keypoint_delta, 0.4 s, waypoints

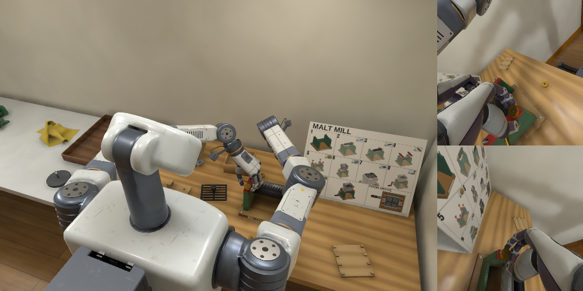R 243 908 913, -1 100 0, 76 1 -65, 7, tips 11 37 121, 26 70 126, 7 49 122, -10 43 56, -22 42 51. L 78 907 879, 0 100 0, -84 0 54, 31, tips 15 -24 124, 24 -70 125, 6 -69 126, -10 -40 66, -21 -39 60. Base. Camera 1780, -2 63 78, 100 3 0

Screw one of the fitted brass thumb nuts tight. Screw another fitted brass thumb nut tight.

R501501502470499526530500477t503482502i498511499m501534503r500499505l501498504 L500500500496501502504500498t500500500i500500500m500500500r500500500l500500500 B500500500
